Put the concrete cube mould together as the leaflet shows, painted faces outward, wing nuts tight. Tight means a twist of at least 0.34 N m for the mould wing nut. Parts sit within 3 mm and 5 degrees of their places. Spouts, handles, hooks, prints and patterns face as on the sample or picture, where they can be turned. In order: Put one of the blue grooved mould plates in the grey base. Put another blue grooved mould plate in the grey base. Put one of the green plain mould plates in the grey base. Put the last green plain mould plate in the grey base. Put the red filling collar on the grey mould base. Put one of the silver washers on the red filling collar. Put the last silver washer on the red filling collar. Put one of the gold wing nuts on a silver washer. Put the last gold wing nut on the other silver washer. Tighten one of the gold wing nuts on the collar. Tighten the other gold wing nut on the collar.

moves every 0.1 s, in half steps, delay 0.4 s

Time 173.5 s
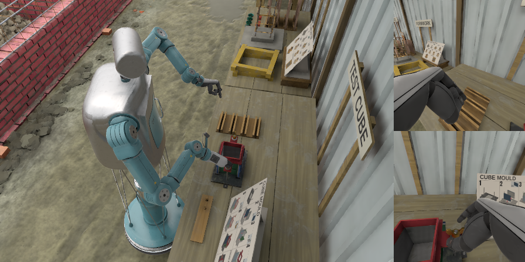C548 R533811481540581542575498434027t515518624i515576625m506543574e456779416 L530791583546574451425503434000t521456580i518453624m506456574e443723634

L531520405516532503500
L531524409515530501500
L526528415513526500500e567508442
L523530429511520501500
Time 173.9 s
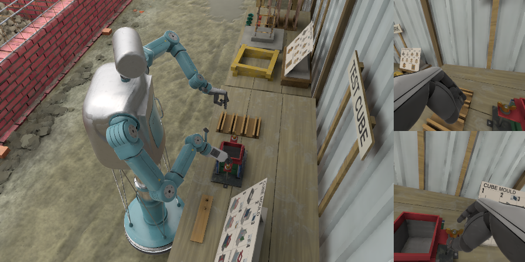C548 R532808482533589531580491441027t515518624i515576625m506543574e461777419 L537794563530583452411506455000t521456580i518453624m506456574e461725627

L518534446508514499500
L509534465506508500500
L505526484504506499500
L503516495
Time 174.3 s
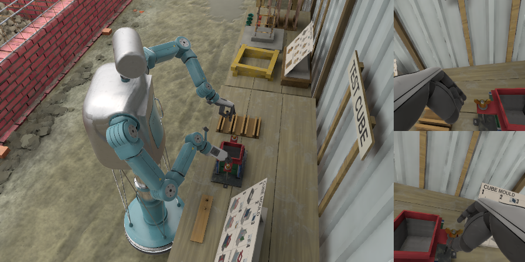C548 R531808483532590529580490441027t515518624i515576625m506543575e461777419 L542800543518588456403508476000t521456580i518453624m506456574e476727615

L499508498
hold
L500500500
hold
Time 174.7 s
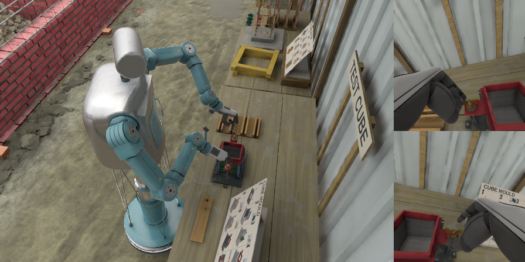C548 R531808483532590529580491441027t515518624i515576625m506543575e461777419 L545806535515590460402509485000t521456580i518453624m506456574e483731607

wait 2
Rt504502501i500504500m500500501
Rt529516498i501519499m499499515
Rt549538486i505542491m498529545
Rt548557468i507552480m498582543
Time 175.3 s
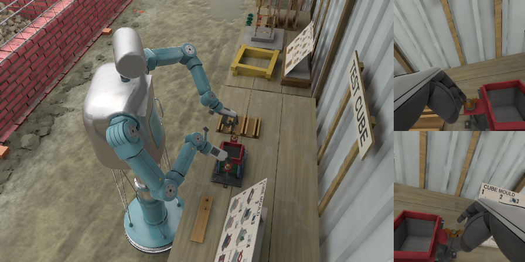C548 R531808483532590529580491441027t515518624i515576625m506543575e461777419 L545807535515590460402510485000t521456580i518453624m506456574e483732607

Rt520565456i509545475m499602514
Rt492554460i507526481m500577486
Rt487530477i505511490
Rt493510492i501500500m500508494
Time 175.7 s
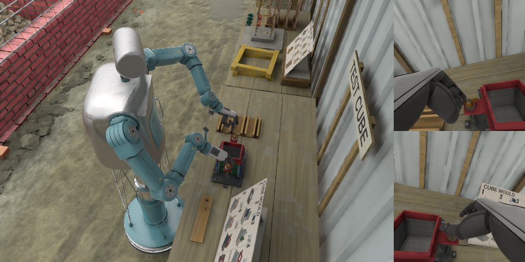C548 R531808483532590529580491441025t555540619i518606621m505554609e461777419 L545807535515590460402510485000t521456580i518453624m506456574e483732607

Rt498493506i494478518m500479513
Rt493478514i490445529m500431515
Rt482465513i493419522m501403481
Rt470457502i497429507m502424454
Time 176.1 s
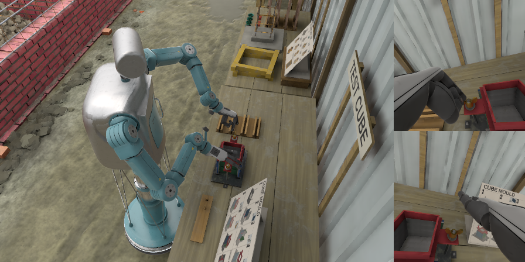C548 R531808483532590529580491441028t561601575i526641599m504647608e461777419 L545807535515590460402510485000t521456580i518453624m506456574e483732607

Rt471463493i500461498m502465454
Rt481477493m501493478
Rt490489496i499500500m500499492
Ri499500500m500500497
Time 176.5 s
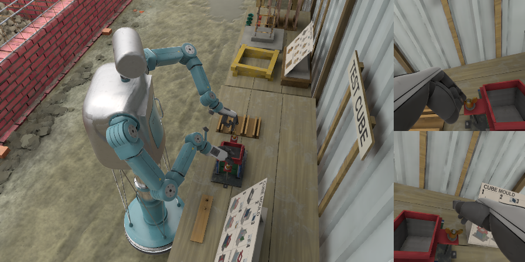C548 R531808483532590529580491441000t548576589i517576629m505560610e461777419 L545807535515590460402510485000t521456580i518453624m506456574e483732607

Rt497497499i501495499
Rt498498499
Ri501496499
hold
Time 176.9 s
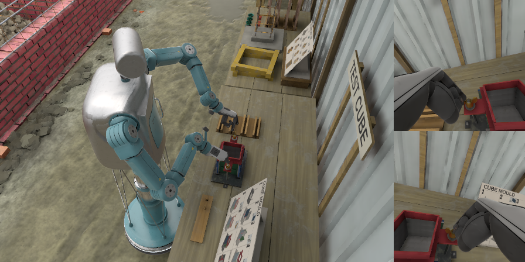C548 R531808483532590529580491441000t524546582i516553626m506544575e461777419 L545807535515590460402510485000t521456580i518453624m506456574e483732607

hold
R500510500 L500512500
R502522499e499500496 L500524500
R502532499e497502499 L500532500
R502534499e494504500 L500534500
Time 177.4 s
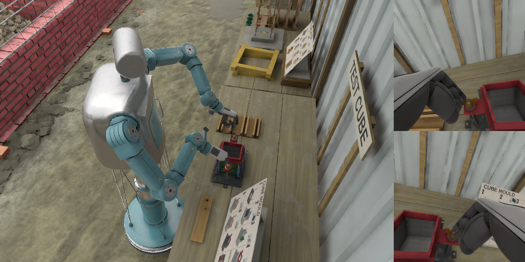C548 R531808483532590529580491441000t521544581i517548625m506544574e461777419 L545807535515590460402510485000t521456580i518453624m506456574e483732607

R500530500e492504503 L498530501
R501522502e494502502 L499522503
R504514505 L502514506
R508508510 L508508510
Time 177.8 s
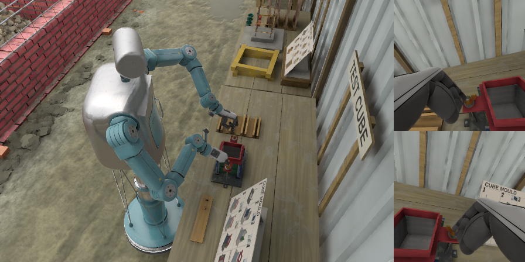C548 R532812482532590529580491441000t521544581i518548625m506544574e461777419 L545812535515590460402510485000t521456580i518453624m506456574e482735606

R515502514 L515504514
R523500513 L523502513i499499500
R532500502 L533500504
R539500489 L537500492e521490476
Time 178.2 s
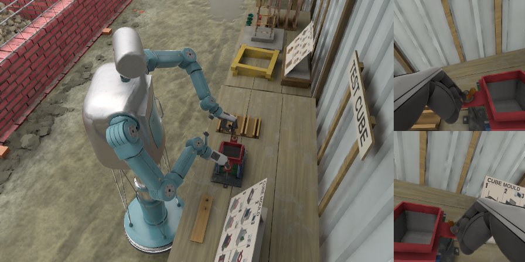C548 R532817483532590529580491441000t521544581i518548625m506544574e460778420 L545817535515590460402510485000t521456580i518453624m506456574e482738605

R532500477i499503501 L533500478500500500500i500498501
R521502463 L522500465
R502504457 L503500459i499497501
R488504458i499504501e487494460 L489500460i499495502
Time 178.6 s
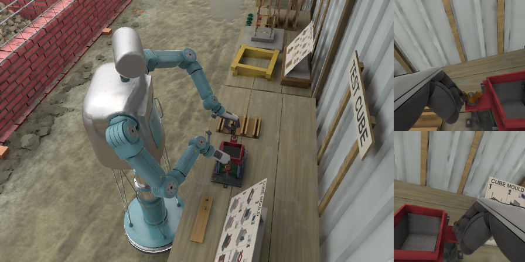C548 R536817485532590529580491441000t521544581i518546624m506544574e462777423 L549817538515590459402510485000t521456580i518456623m506456574e483738604

R474504467i499505501e482496464 L474500467i499495502
R464502480e478502472 L463502479
R459502497i499505502e478506486 L458502495
R461500515i499505502 L460500511i500501500
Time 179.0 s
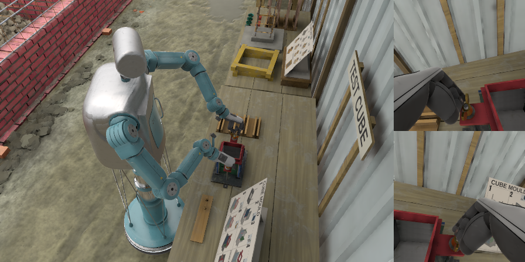C548 R540817479532590529580491441000t521544581i518546624m506544574e463776419 L554817532515590460402509485000t521456580i518455624m506456574e487737598

R472500529i499503501 L469500527i500502499
R484502539 L481502538
R501502542 L499502542i500501500
R518500540 L514504542i500502500
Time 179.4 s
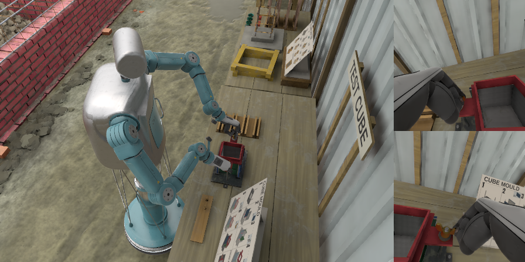C548 R534817475532590529580491441000t521544580i517549625m506544574e459776414 L547817528515590460402510485000t521456580i517449625m506456574e486739598

R536498532i500498499 L530504538i500503499e503486503
R544498519i500498499 L541504526i500503499
R546498497501500497500i500499500 L544502500
R538500481 L538500481i500499500
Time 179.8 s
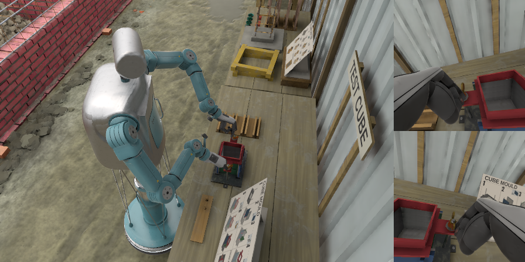C548 R530818481532591528580491441000t521544581i517552626m506544574e458778419 L543817533515590459401510486000t521456580i517449625m506456574e482738604

R527500468i499500500e511488477 L525500468
R514500459i499502501 L514500461
R496502457i499504501 L497500459
R480504460i499505502 L480500460i499497501
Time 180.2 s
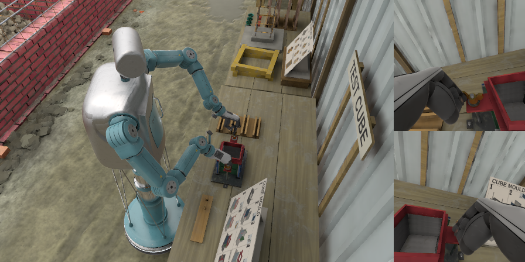C548 R537817485532590529580490441000t521544581i518546624m506544574e462777424 L550818538515590459402509485000t521456580i518456623m506456574e484737603

R468502473i499505502 L466500474i499497501
R462502487i499504501 L459500486i499496501e493502511
R462502506 L459502503i499496501
R465500522 L462502519i499496501
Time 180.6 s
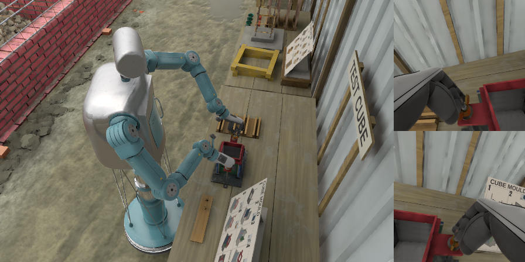C548 R540817478533590529580490441000t521544581i518544623m506544574e463776418 L553818531515590460402509485000t521457580i518456623m506456574e487738597

R478500535 L475502532i499496501
R491500541i499500500 L488502540
R508500542e520502533 L504504543
R523500537i500501500 L518506542i500499500
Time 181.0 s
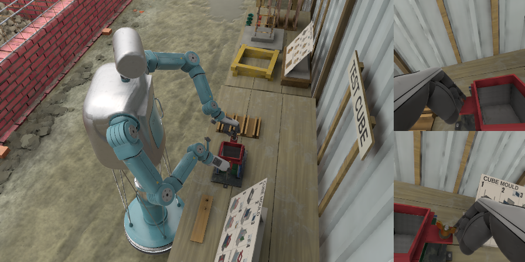C548 R533818475533590529580490441000t521544581i517549625m506544574e458777414 L547818528515590460402510485000t521456580i517452625m506456574e486739599

R538500525i500499500 L534502526
R545500508 L543500509i499496501e517492482
R540498487 L540500489e524492471
R533500472i499503501 L534500476
